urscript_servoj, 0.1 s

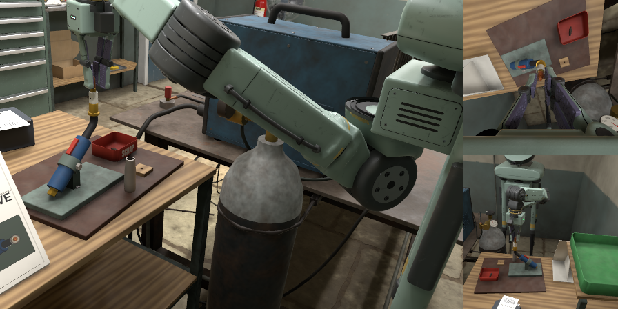R joints -50 119 84 70 64 105 -15, 777 100 251, 0 0 -100, -18 -98 0, 15. Torso joints 613. Camera 126 675 502, 43 -80 -42, -84 -52 12
servoj([-0.8762, 2.0840, 1.4657, 1.2285, 1.1107, 1.8267, -0.2626])
rq_move(224)
set_torso([0.613])

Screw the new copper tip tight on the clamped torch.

servoj([-0.8705, 2.0866, 1.4683, 1.2276, 1.1066, 1.8263, -0.7731])
